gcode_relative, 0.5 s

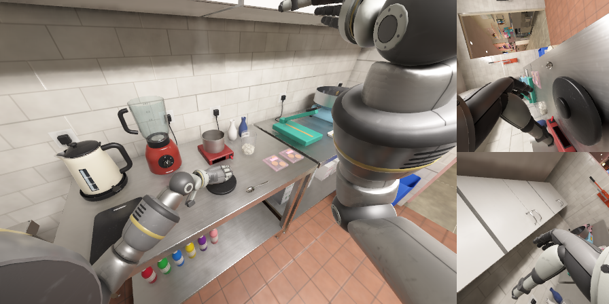R 505 -19 610, 62 78 1, 76 -61 25, 81, tips 13 -10 103, 18 89 104, 3 90 105, -11 90 102, -24 88 86. L 569 168 101, 80 18 -58, -27 96 -8, 81, tips 13 10 103, 18 -88 105, 3 -89 105, -11 -88 102, -23 -85 88. Camera 134 21 553, 79 19 -59, 24 -97 0

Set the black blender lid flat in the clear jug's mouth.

T2 G91 G1 X32.1 Y6.2 Z-44.1 A0.0 B0.0 C0.0 S69.4
T2 M100 (thumb) 0.2 -7.6 1.2
T2 M100 (index) -0.1 4.7 0.3
T2 M100 (middle) 0.1 3.0 0.0
T2 M100 (ring) 0.1 4.2 0.0
T2 M100 (little) -0.7 2.5 1.4
